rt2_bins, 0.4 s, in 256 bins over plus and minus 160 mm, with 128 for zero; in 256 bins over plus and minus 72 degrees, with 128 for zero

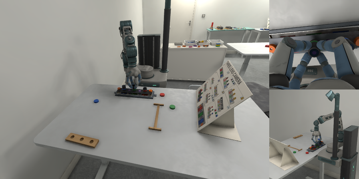R 328 -49 81, 0 0 -100, -78 -63 0, 25, tips 0 -21 157, 22 0 157, 0 22 157, -22 0 157. Base. Camera 1165 189 568, -82 -23 -52, -23 97 -7

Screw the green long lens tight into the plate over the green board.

0 128 128 130 128 128 159 203 128 118 131 141 128 132 128 141 133 114 128 133 128 128 128
